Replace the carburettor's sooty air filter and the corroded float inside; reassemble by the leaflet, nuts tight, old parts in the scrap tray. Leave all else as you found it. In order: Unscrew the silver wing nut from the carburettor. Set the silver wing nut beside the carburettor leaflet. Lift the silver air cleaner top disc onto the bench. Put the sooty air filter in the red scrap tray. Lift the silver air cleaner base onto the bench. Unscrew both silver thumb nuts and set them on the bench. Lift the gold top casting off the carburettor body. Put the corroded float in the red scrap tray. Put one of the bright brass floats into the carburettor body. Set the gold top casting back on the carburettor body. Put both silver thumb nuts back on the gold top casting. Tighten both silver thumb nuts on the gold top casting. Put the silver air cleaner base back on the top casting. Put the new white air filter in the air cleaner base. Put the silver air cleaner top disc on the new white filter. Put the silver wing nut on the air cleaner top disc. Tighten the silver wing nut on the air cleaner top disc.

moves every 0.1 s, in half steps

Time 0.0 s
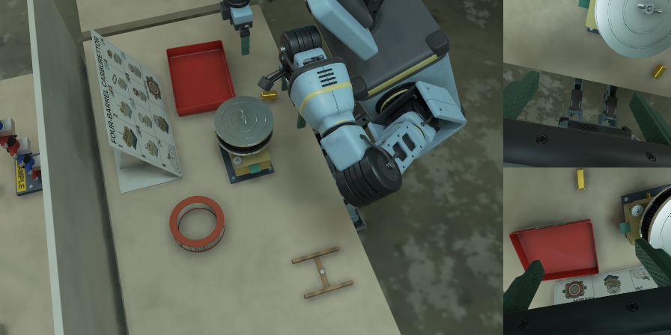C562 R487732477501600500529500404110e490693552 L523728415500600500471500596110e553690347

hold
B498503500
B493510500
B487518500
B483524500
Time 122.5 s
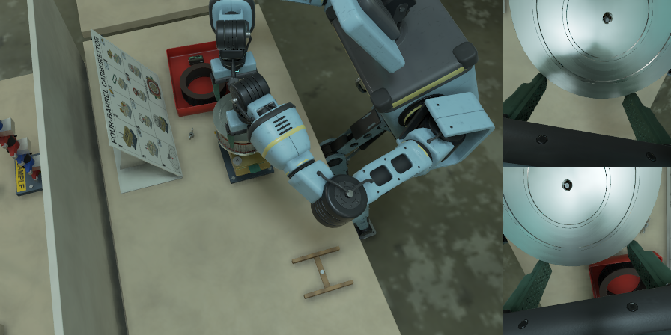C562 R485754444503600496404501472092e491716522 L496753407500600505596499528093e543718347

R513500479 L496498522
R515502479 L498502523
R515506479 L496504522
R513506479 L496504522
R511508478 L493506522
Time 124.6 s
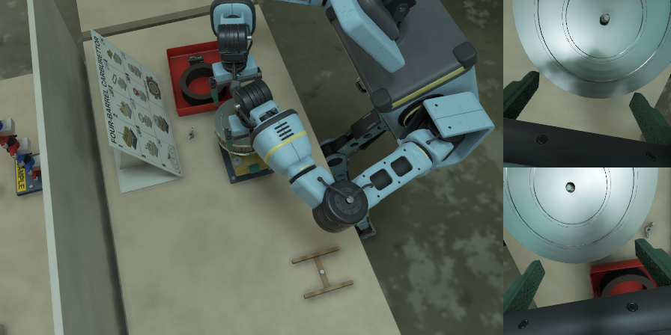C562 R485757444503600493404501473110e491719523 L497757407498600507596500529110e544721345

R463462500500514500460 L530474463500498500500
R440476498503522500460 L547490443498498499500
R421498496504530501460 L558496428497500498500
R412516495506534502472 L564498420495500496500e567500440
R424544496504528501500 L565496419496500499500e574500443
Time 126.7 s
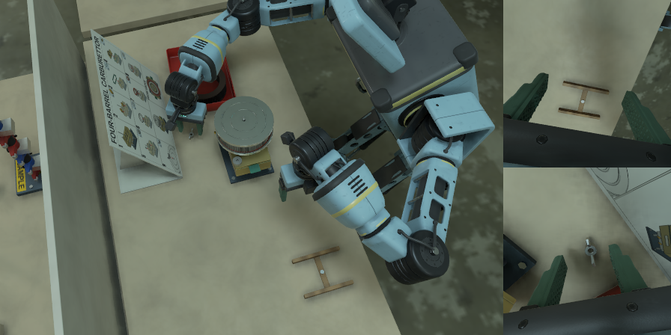C562 R448801443501600500402501520052e490738508 L529753368501600500596499530090e581722317

R495530506
R496528502
R497526500
R500522500502498501500
R500514500
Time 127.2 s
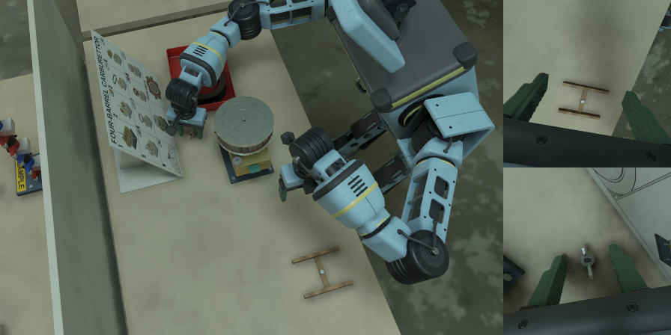C562 R448808444501600501402501519052e491741507 L529753368501600500596499529090e581722317

R500504500500500500500
hold
R500500500500500500460
R500500500500500500460
R500500500500500500460
R500500500500500500466
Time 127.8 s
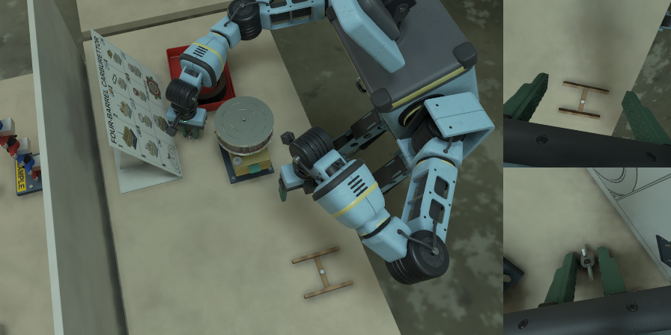C562 R448808444501600501402501519019e491742507 L529753368501600500596499529090e581722317

hold
hold
hold
hold
R502478501
R503454500
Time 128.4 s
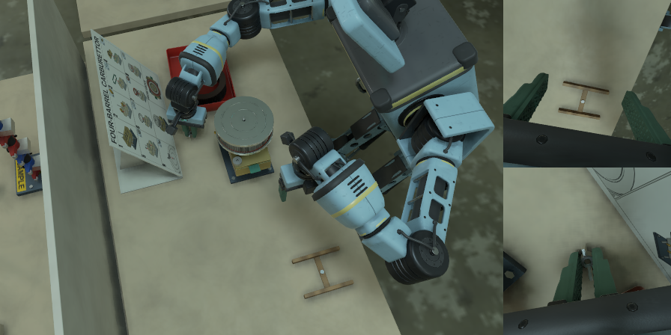C562 R448806444501600501402501519014e491741507 L529753368501600500596499530090e581722317

R510434497
R518424493
R524414491
R530410490
R533410489e501448506
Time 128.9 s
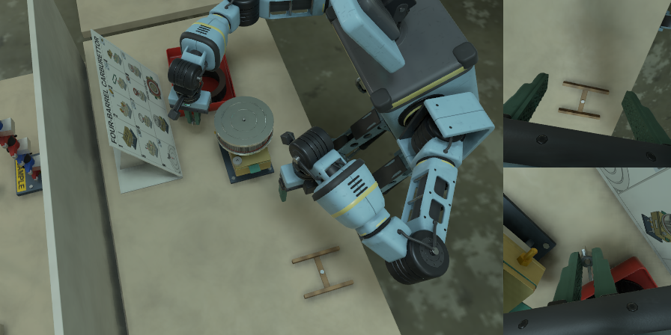C562 R454782441501600500402501519014e490730509 L529753368501600500596499529090e581722317

R535410486
R538412486
R543414482
R547418480
R554424478
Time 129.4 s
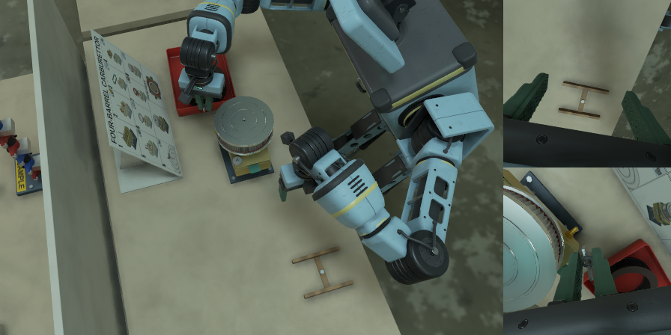C562 R463760437501600500402501519014e491717508 L529753368501600500596499530090e581722317

R566442474
R578460468
R582478466
R581492468e510468483
R565498473e511468486
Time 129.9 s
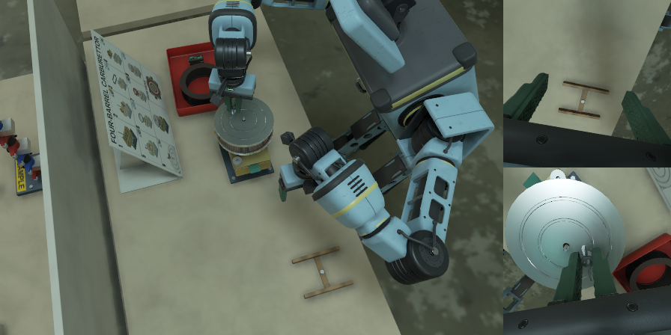C562 R486750428500600500402500519014e493710504 L529753368501600500596499529090e581722317

R546498482
R524500491
hold
hold
hold
R500514497
